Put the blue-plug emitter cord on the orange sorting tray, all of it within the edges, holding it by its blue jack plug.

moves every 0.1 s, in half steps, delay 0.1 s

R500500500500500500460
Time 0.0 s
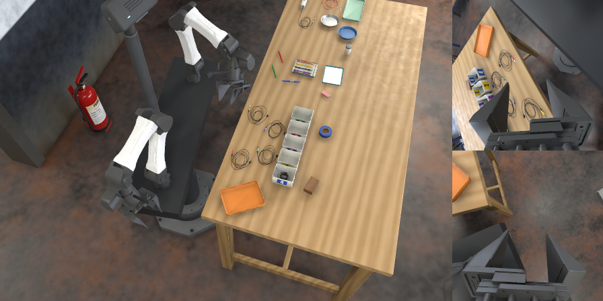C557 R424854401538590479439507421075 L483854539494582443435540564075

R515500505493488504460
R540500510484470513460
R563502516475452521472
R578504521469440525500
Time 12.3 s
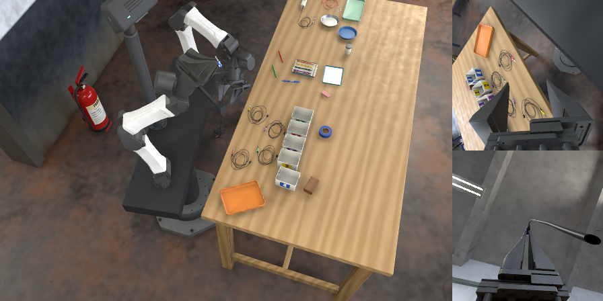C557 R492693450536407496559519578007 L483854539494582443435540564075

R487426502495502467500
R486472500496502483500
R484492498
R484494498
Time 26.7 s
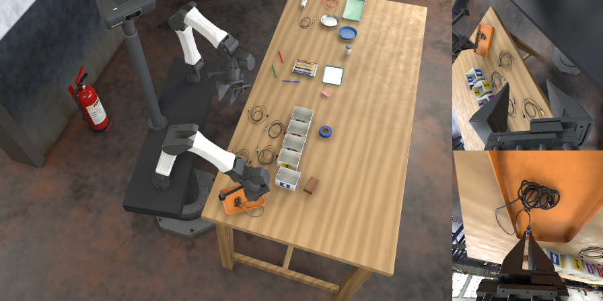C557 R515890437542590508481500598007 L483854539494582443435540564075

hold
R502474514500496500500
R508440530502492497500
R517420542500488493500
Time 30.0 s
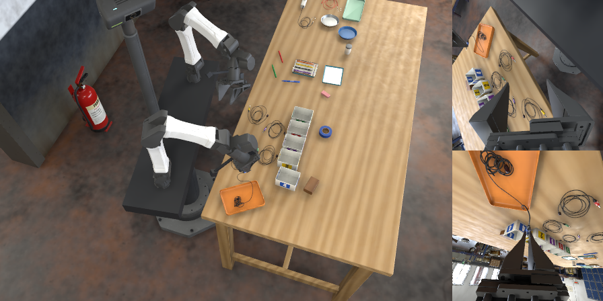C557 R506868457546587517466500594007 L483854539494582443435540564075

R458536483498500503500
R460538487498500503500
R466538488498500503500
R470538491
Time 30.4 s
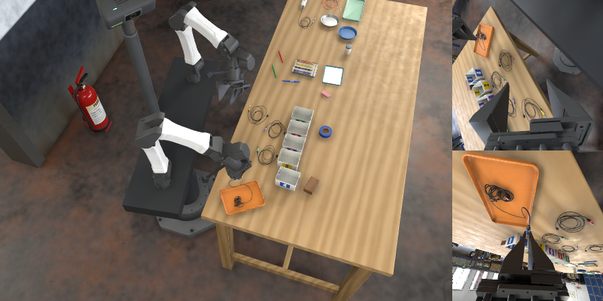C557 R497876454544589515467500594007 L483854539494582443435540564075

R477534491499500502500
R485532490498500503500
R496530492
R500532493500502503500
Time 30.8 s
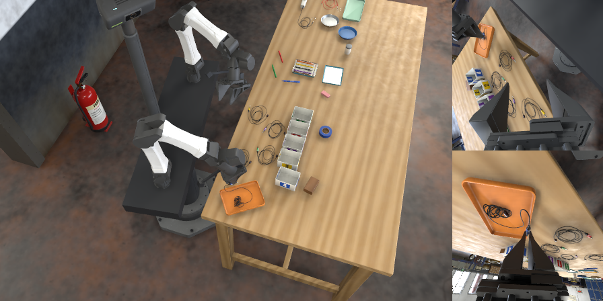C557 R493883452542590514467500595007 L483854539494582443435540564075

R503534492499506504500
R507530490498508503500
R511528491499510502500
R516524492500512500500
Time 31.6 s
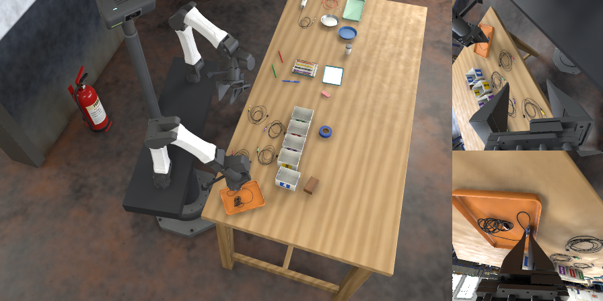C557 R498892450541591509479500598007 L483854539494582443435540564075

hold
R507500497
hold
R505508496
R505514496
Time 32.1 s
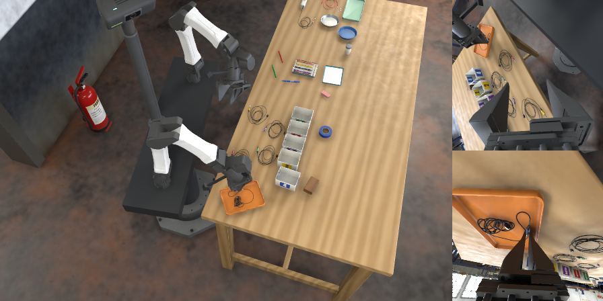C557 R498893450541591509480500598007 L483854539494582443435540564075

R502514497500502500500
hold
R493514500
hold
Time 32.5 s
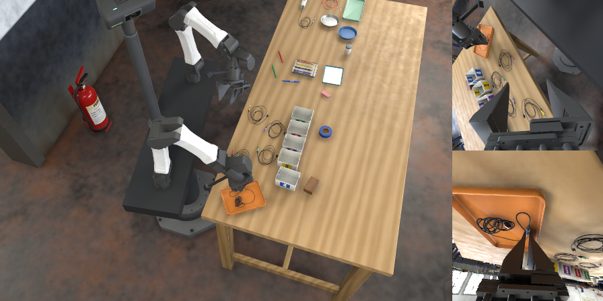C557 R500893449543590509480500598007 L483854539494582443435540564075

R493514500499502504511
hold
hold
hold
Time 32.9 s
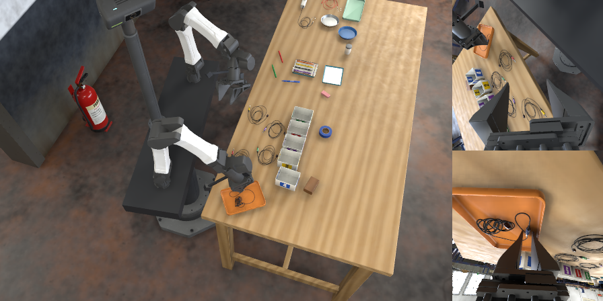C557 R500893449543590508480501598018 L483854539494582443435540564075

R494508498
R494490498
R494470498
R493446495
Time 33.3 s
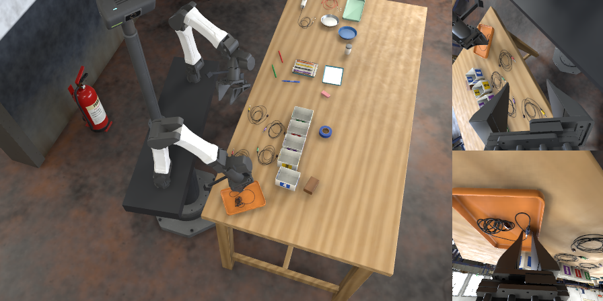C557 R499892449542591508480500598018 L483854539494582443435540564075

R493430490
R480426476498506499500
R464428465498510503500
R445432453500514507500
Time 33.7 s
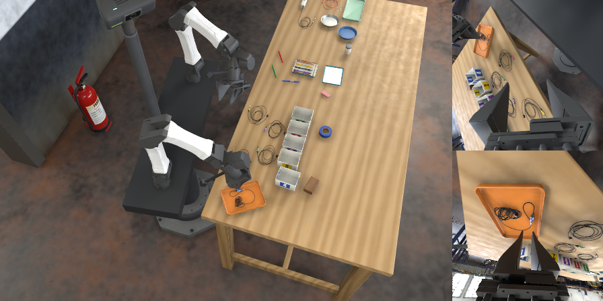C557 R494878445540591506484500599018 L483854539494582443435540564075

R437432448500516507500
R433432445500516507500
R437432450500514507500
R442440457499512504500
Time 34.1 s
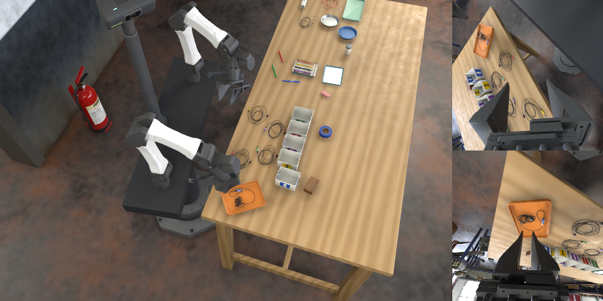C557 R482865435536593501496500600018 L483854539494582443435540564075

R453452466500510503500
R471472482500506503500
hold
hold
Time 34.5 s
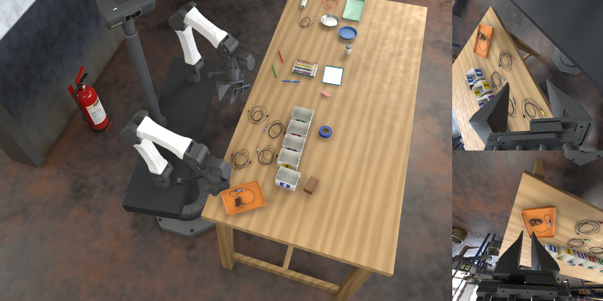C557 R476860431534594499501500600018 L483854539494582443435540564075

hold
R498494499
hold
hold
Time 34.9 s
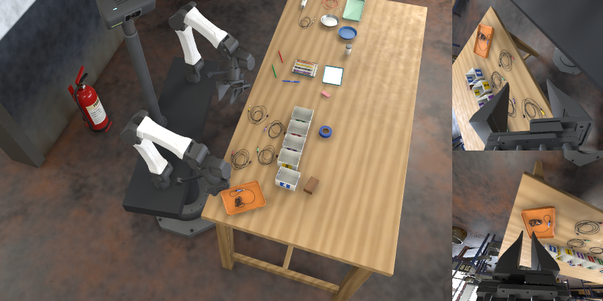C557 R475860431533594500501500600018 L483854539494582443435540564075

R501496498
hold
hold
hold
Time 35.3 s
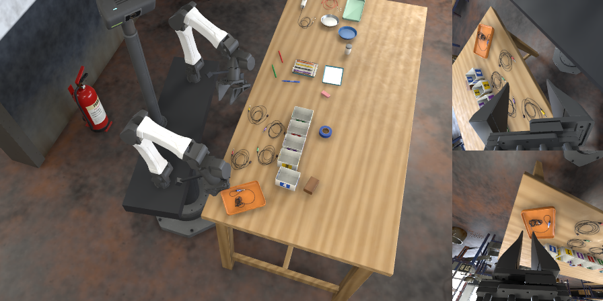C557 R475860430533594500501500600018 L483854539494582443435540564075

hold
hold
hold
hold
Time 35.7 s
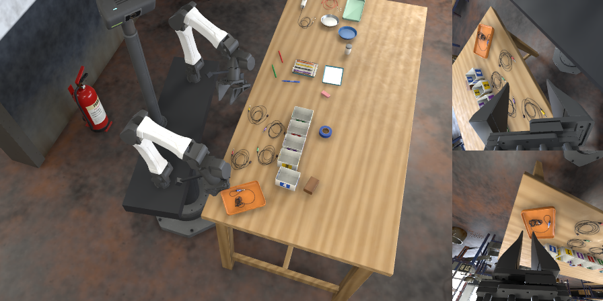C557 R475860430533594500501500600018 L483854539494582443435540564075

hold
hold
hold
hold
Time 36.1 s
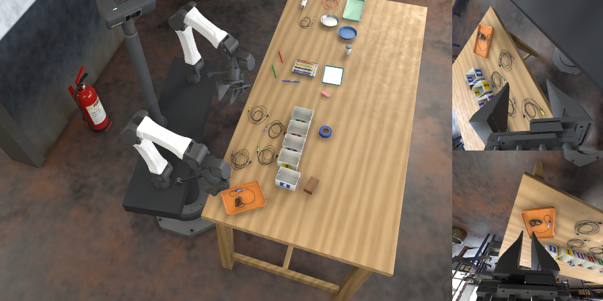C557 R475860430533594500501500600018 L483854539494582443435540564075

done
